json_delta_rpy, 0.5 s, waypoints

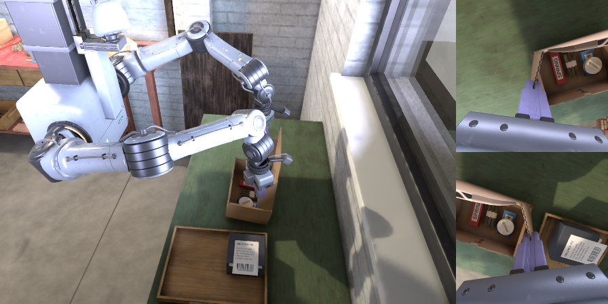R 607 -135 196, 9 6 -99, 48 -88 -1, 2. L 607 141 193, 9 -6 -99, -46 -89 1, 2. Base. Camera 586 -842 1000, -9 74 -67, 99 11 0

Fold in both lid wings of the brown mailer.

{"right": {"position": {"x": 23.1, "y": 26.7, "z": -2.9}, "rotation": {"roll": -0.3, "pitch": -1.6, "yaw": -29.9}, "grip": 0.00}, "left": {"position": {"x": 23.0, "y": -33.4, "z": -0.7}, "rotation": {"roll": 0.2, "pitch": -1.0, "yaw": 29.5}, "grip": 0.00}, "base": {"forward": 0.6, "left": -0.1, "turn_left": 0.0}}
